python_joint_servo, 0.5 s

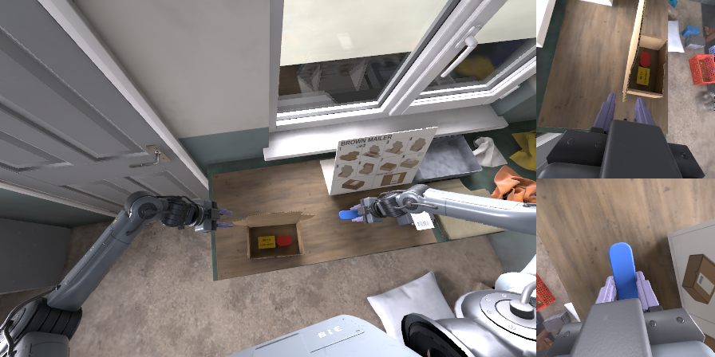R joints 28 77 -86 98 -26 -7 23, 268 -426 98, 10 21 -97, 97 -25 4, 37. L joints 35 41 -58 100 -68 -8 27, 375 87 229, -13 -56 -82, -98 20 1, 36. Torso joints 707. Base. Head -17 69. Camera 214 -16 964, 35 -10 -93, -29 -96 0
right.servo_j([0.490, 1.339, -1.494, 1.710, -0.458, -0.125, 0.408])
right.gripper.move(0.037)
left.servo_j([0.620, 0.718, -1.013, 1.748, -1.194, -0.143, 0.475])
left.gripper.move(0.036)
torso.move(0.707)
base.move(0.000, 0.000, 0.000)
head.move(-0.289, 1.201)

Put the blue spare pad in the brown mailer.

right.servo_j([0.431, 1.298, -1.536, 2.000, -0.393, -0.435, 0.483])
right.gripper.move(0.000)
left.servo_j([0.620, 0.718, -1.013, 1.749, -1.195, -0.144, 0.477])
